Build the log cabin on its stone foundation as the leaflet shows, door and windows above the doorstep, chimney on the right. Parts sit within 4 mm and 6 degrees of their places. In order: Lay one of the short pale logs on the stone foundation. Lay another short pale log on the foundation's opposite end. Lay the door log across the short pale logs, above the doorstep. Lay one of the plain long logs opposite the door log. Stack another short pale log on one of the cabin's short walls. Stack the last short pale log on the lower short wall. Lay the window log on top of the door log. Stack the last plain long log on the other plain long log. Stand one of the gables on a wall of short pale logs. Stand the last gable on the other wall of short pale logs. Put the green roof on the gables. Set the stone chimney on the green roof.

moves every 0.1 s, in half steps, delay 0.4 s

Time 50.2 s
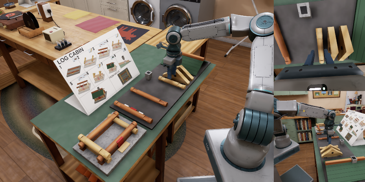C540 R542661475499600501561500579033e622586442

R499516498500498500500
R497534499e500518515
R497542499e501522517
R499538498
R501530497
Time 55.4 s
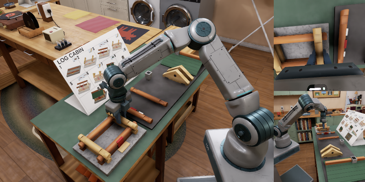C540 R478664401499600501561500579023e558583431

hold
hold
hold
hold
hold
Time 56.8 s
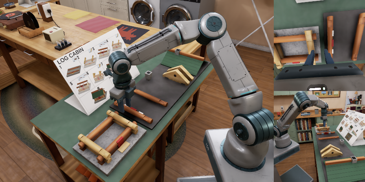C540 R486654414499600501561500579033e570579433

R501512502
hold
hold
hold
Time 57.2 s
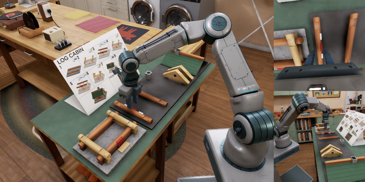C540 R490661421499600500561500579033e574582438

R499516498
R499534498
R499542498
R500536500
R500530500
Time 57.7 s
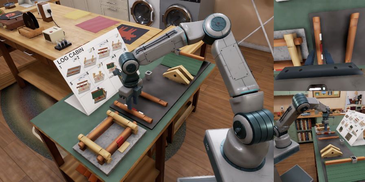C540 R490662421499600501561500579033e574583438

R500524500
R500518500
R500514500
hold
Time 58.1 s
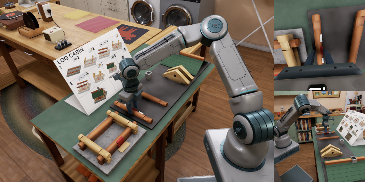C540 R490669421499600501561500579033e572585439

hold
hold
R502500499500500500467
hold
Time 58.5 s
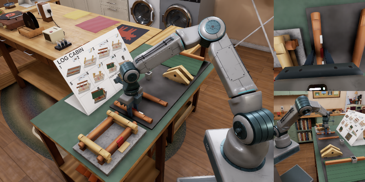C540 R490674421499600501561500579033e571586440

R500500500
hold
hold
hold
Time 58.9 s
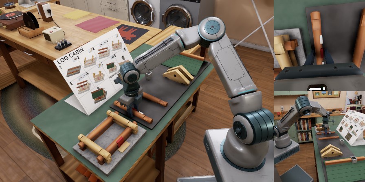C540 R490674421499600501561500579024e571586440

R499466498500504500500
R500434496500510500500
R497426488500522500500
R493444481500532500500
R491458476500538500500
R491466471500540500500
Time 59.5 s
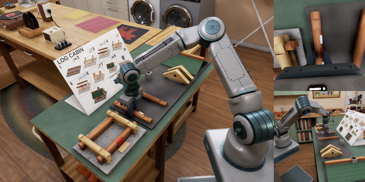C540 R490670421499600501562500578024e572583438

R492472468500540500500
R489476467500540500500
R488480464500540500500
R487482462500540500500
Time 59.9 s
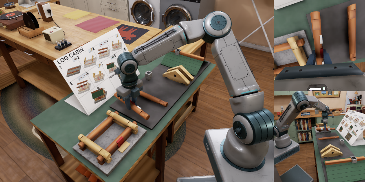C540 R489660418499600501576500565024e572578434

R486484460498538501500
R489486461498538501500
R488488459500540500500
R488490459500540500500
